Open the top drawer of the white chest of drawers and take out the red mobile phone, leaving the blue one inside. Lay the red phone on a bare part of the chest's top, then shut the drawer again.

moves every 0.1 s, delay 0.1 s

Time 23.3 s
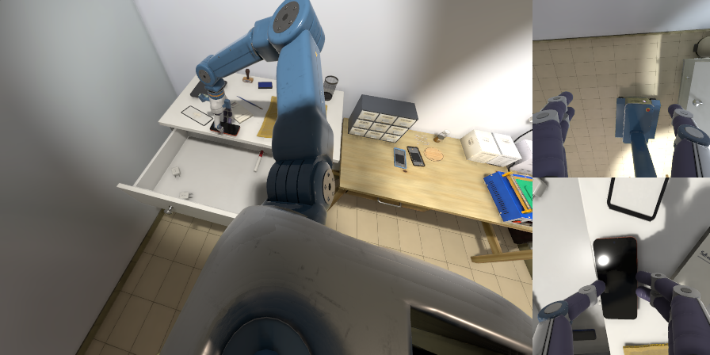C560 R461640397501600501529499596041t500469645i512528646m488528646e527542360 L347600232501600500536500593126t500575645i512426647m488426647e426521202

hold
R507497498499501500500
R508497500498501501500
R509497502496501502500
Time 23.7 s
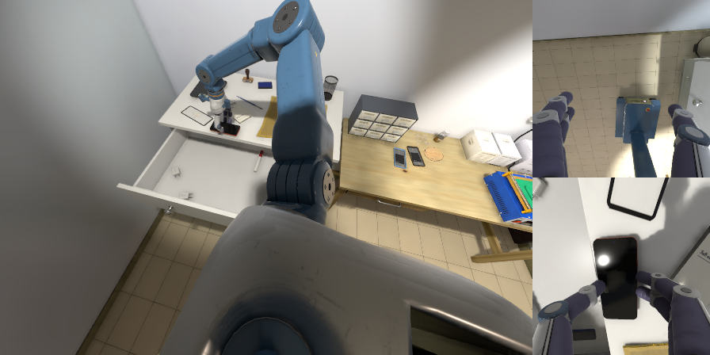C560 R461640397501600500529499596041t500469645i512528646m488528646e526542360 L347600232500600500536500593126t500575645i512426647m488426647e425521202

R509497503495500502500
R509497503495500501500
R508498501497500501500
R507500499
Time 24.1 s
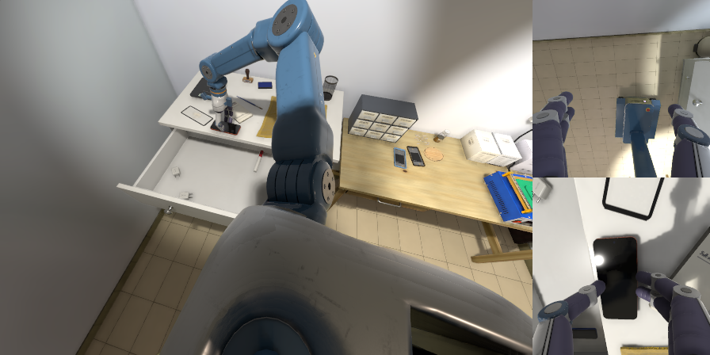C560 R461640399498600494529506596041t500469645i512528646m488528646e525544360 L347600232500600500536500593126t500575645i512426647m488426647e425521202

R507502498
R508502497
R508502497
R507496497
